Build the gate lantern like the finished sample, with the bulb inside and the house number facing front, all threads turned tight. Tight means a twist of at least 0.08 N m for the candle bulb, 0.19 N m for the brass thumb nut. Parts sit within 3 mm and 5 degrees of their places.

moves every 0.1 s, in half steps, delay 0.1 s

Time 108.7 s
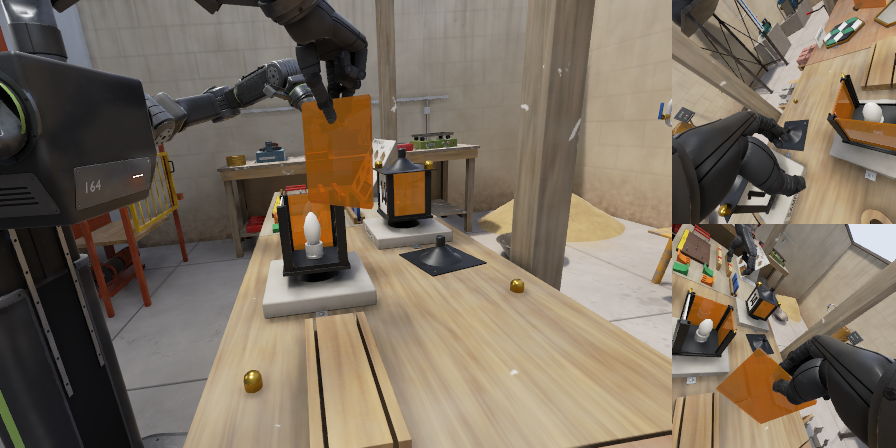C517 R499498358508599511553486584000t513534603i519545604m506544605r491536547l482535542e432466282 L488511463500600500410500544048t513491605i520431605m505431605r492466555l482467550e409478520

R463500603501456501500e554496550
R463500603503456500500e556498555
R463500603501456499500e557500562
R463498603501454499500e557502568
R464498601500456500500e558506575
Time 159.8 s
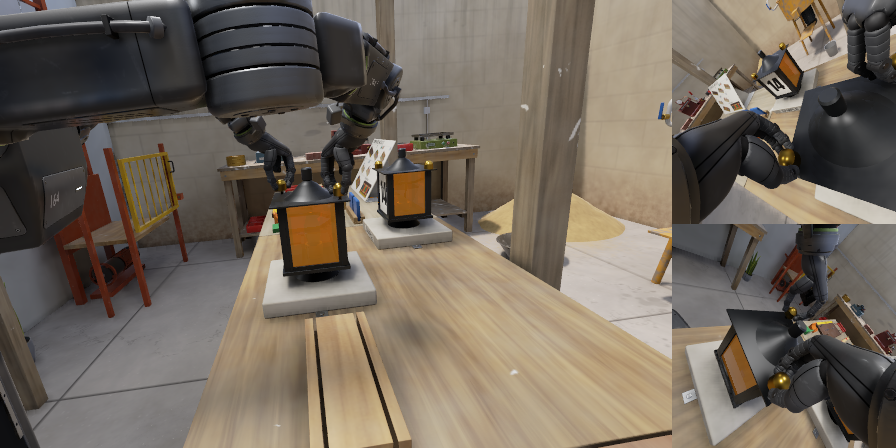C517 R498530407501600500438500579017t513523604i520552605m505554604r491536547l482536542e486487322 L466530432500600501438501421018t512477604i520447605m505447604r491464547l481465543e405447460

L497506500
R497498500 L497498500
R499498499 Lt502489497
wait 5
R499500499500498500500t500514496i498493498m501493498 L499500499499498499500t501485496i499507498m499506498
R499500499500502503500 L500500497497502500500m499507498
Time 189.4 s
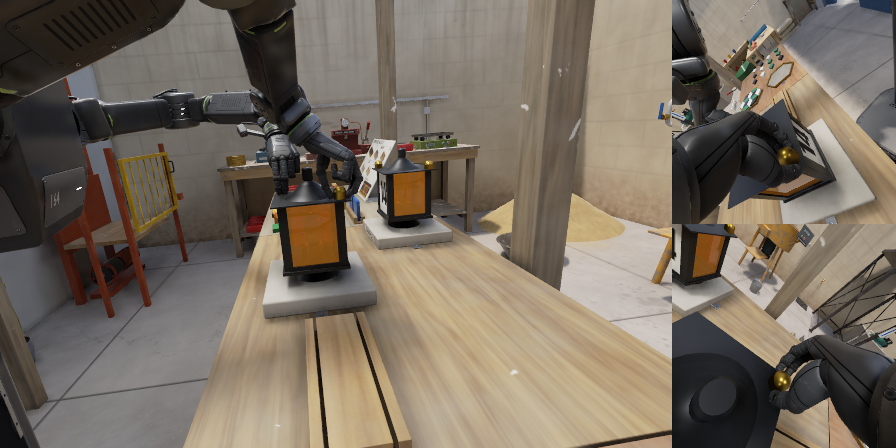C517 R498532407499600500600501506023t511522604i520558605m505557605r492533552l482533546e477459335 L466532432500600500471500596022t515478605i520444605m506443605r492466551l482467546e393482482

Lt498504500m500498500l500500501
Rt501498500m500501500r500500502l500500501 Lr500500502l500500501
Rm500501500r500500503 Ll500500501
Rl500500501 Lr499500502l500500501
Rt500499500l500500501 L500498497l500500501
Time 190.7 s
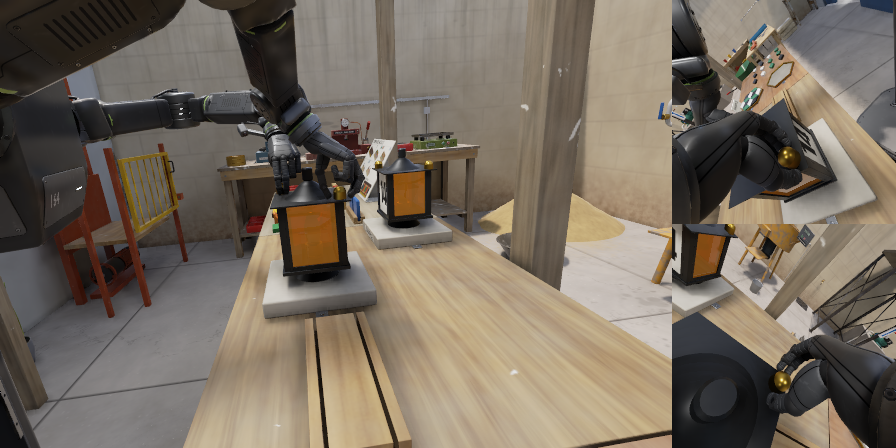C517 R498532407499600500600501508030t512518604i520561605m505561605r492534555l482533549e477459334 L466532432500600500468500595031t513483605i520439605m506439605r491466555l482467550e393482482

R499498496501398499500 L497498497500398500500e455452508
R497498497503386500500 L497498497500386500500
R499500496503382500500 L497498494500384500500i500499500e482448495
R500498497503382500500 L499498496499384499500e506478492
R501498499503384500500 L501498496499382499500
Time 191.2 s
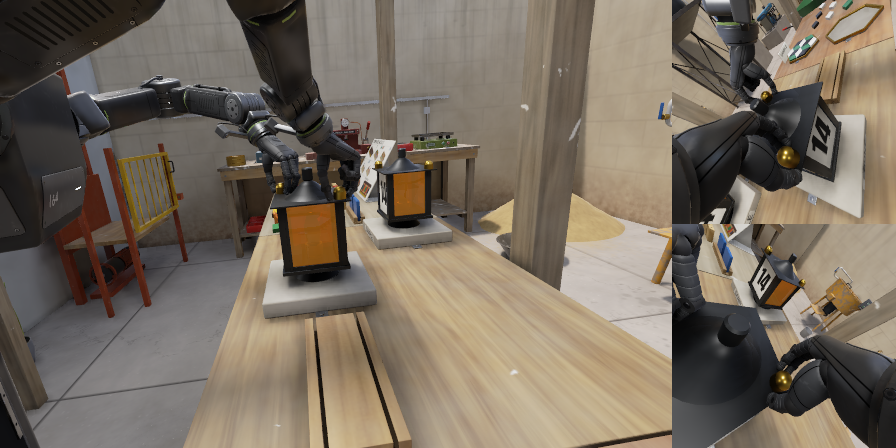C517 R498532407499600499568501574030t512518604i520561605m505561605r492534555l482533550e481462319 L466532432499600501412499548031t513483605i520440605m506439605r491466555l482467550e385473483

R501498501503384500500t500501500m500499500e527598471 L503498500500380497500t500497500i500501500m500501500
R503498500503378500500t500504500i500496500m500496500 L503498500500376497500t500494500i500504500m500504500e573472463
R503500497503372503500 L503498497501372499500e592436437
R500498497504380501500m500496500 L500498497501382499500t500495500i500504500m500504500e592412414
R496498499504398501500t500503500i500496500m500495500 L500498500503400500500t500495499i500504500m500504500e578406405
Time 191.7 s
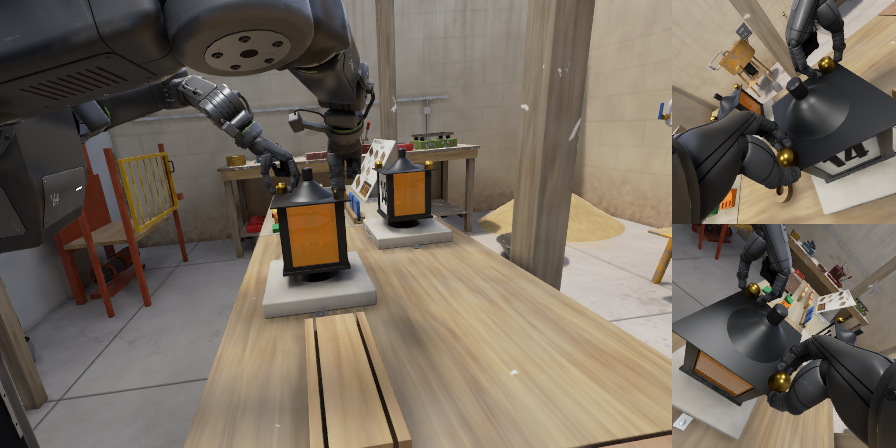C517 R499532407500600498492502600026t512520604i520559605m505559605r492534555l482533550e486480314 L466532432499600499405499468026t513479605i520442605m506441605r491466555l482467550e395467477

R494498500503454500500t500503500 L497496503503454500500t501499499i500504500m500504500e537426434
R496498499500518500500i500501500m500501500 L499496501503516500500i500504500m500499500
R497498497499576499500t501500500i500501500m500499499 L497498500500574500500t503496499i499500500m499500500
R497498497499610499500t501506498i499497499m500496498e492440446 L496498499500608500500t501492499i499501499m500502499r500500499e424540568
R496498501501622499500t501512497i499493499m500492498r500500497l500500498 L497498500500622500500t501487497i499503498m500505498r500500497l501500498e417560575
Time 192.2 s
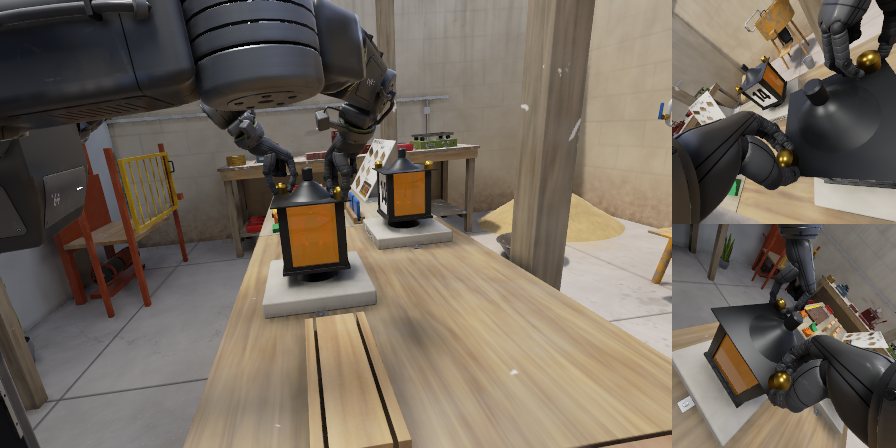C517 R499532407500600499454500589021t512523604i520557605m505556605r492534555l482533550e486484317 L467532432500600500424500435021t512479604i520447605m506444605r491466555l482467550e400454468

R496498501503622500500t501514496i499492498m500491497l501500498 L497498503500622500500t501485496i499506498m500507498
R496498499503618500500t502514496e481424512 L499500504499618499500t501485495i499507498m499508497
R497498500503614500500t503515495i499493498m499492497r500500498l501501498 L500498503500616497500r500500498l501500498e465550530
R497498500501614499500t503514496r500500498l500500498e491470548 L503498503499614496500t499486496r500500498e484580532
R499498501500618497500r500500498l500500498 L503498503497618497500r500500498l500500498
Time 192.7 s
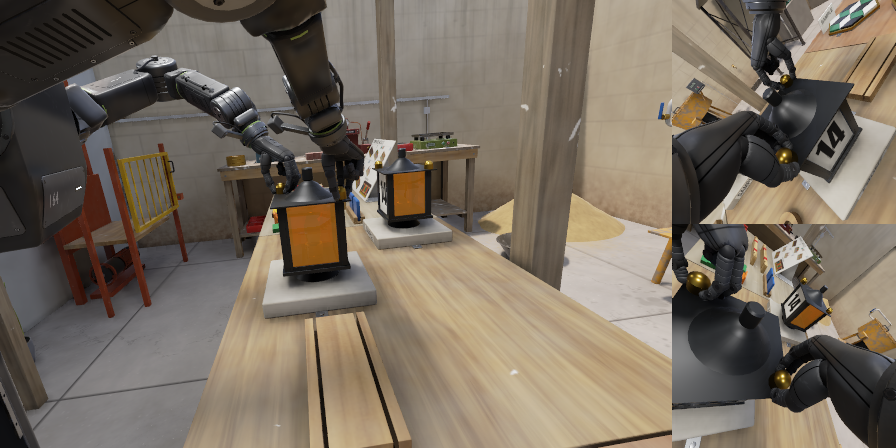C517 R498532407499600499550501587017t512525604i520555605m505555605r492534552l483533547e483467314 L466532431498600501404498528016t515475604i519447605m505445605r491467552l482467547e386464480

R499498501500622497500e483474586 L503498503497622497500t497486495m500506498r500500498l500500498
R500498500500612497500t503514496r499500498l500500498e476470593 L501498501496614499500
R500498500500590497500t502511497i499494499m500494498r500500498e469462586 L501496499496590499500t497489497i500506499m500504499
R500496500499532499500t501504499i500498499m500498499r500501500l501500500 L503496500496532499500t499496499i500502499m500502499
R499496499499470499500t500500499i500501500m500501500r500500501l500500501e497486486 L503498497499470499500t500501500i499500500m500500499r500500501l500500501
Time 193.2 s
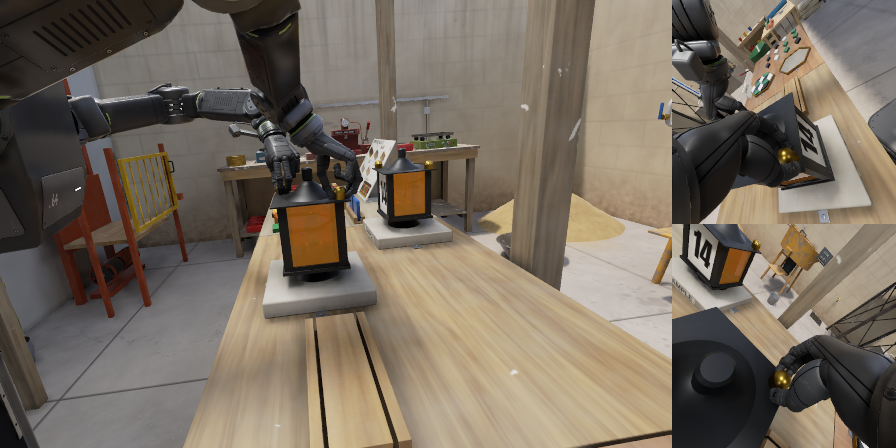C517 R498532407499600501598501519017t512525604i520555605m505554605r492534549l482533544e479460331 L466532432500600501458499591016t516475604i520446605m504446605r492467550l482467545e391479482

R500498497499418499500t500499500i500502500m500502500 L501498499500418500500t500501500i499499500m500499500
R499498496500390500500t500499500i500503500m500502500e517514420 L500498497500390500500t499502500i499498500m500498500
R499498496501380499500t500498500i500503500m500503500 L500498497499382499500t500502500i500498500m500497500
R497498497503380500500t500497500i500504500m500504500 L499498496499382499500t500504500i500496500m500496500e493464493
R499498499503382500500i500502500 L499498496499382499500m500497500
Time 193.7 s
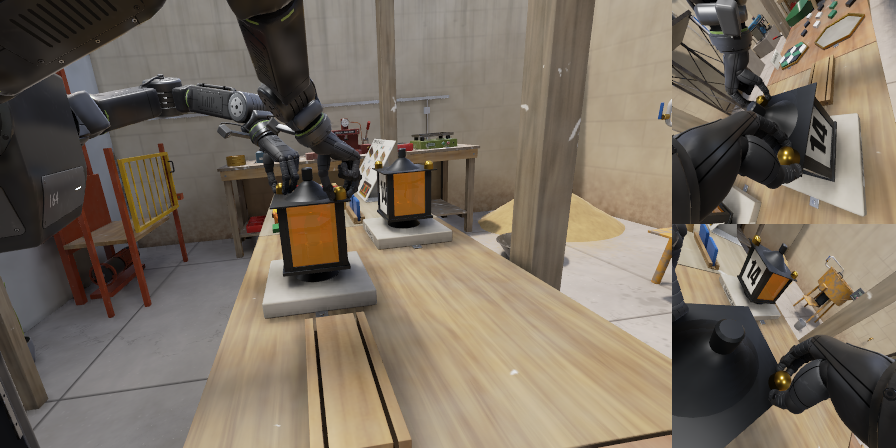C517 R498532407499600499574501567023t512522604i520558605m504557605r492534550l482533545e480461321 L466532432499600501417499556022t516478604i519444605m504443605r492467551l482467546e385472483

R501498501503382500500t500497500i500501500r500500502l500500501e526584461 L501498499499382499500i500496500
R503498500503380500500t501504500i500496500m501496500r500500505l500499505 L503498500500378497500t497496500i500503500m501504500r500499505l501500504
R503500497503374500500r500500505 L503498497500374497500i500504500e583466453
R500500497504376501500i500496500m501495500 L501498496501376499500l500500504e595432425
R497498497504388501500t500498500i500496500m500495500 L499496499501388499500t499501500i500504500m500504500r500500501e586416411
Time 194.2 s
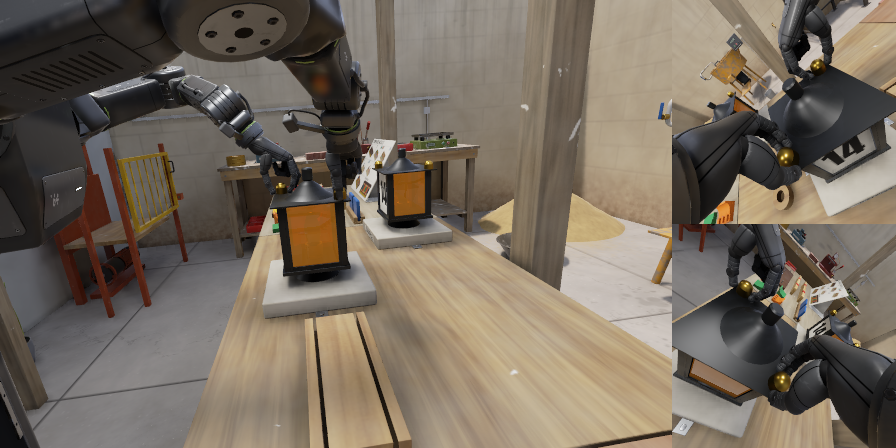C517 R499532407500600498492502600023t512522604i520557605m505557605r492534554l482532549e485477313 L466532432499600499405499468022t514478604i520444605m505443605r492466554l482467549e393467478

R494498500504424501500i500501500m500495500 L499496501503424500500m500499500e560418415
R494498500501486501500t500503499i500498499m500498499l501501499 L499496501503484500500i500504500e513448459
R496498499500548500500t501511498i499495499m500496498r500500498l501501498 L497498500501546501500i500504500
R496498496499596499500t502517496i499493498m500494497 L496498499501594501500i500504500
R496498499499618499500t502514496i499493498r500500497l500500498 L494498500500618500500t500498500i501500500e418554576
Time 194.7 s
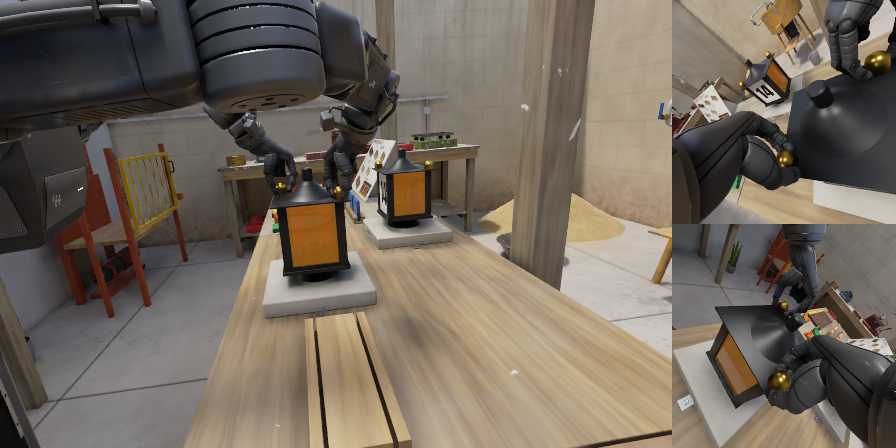C517 R499532407499600500449499586020t512522604i520556605m505554605r492534555l482533550e486484318 L467532432500600499428500430022t512480604i520448605m505443605r492466555l482467550e402453466

R496498499501624499500i499492498m499491497l500500498 L494498500501624499500t501492499i500503499m500503500r500500499l501500499e421568574
R496498499503620500500t503513496r500500498 L496500501500622497500t501486496i499506497m500506498r500500497l501500498e432566560
R496498499503616500500r500500498l501500498e484438521 L497500503499618499500t501484495i498508497m499507497
R496498499503614500500r500500498 L500498503499614499500t500487496l500500498e474556528
R497498500501618499500 L503498503499614499500t499487496i498510497m500508498r500500498l500500498e492578527
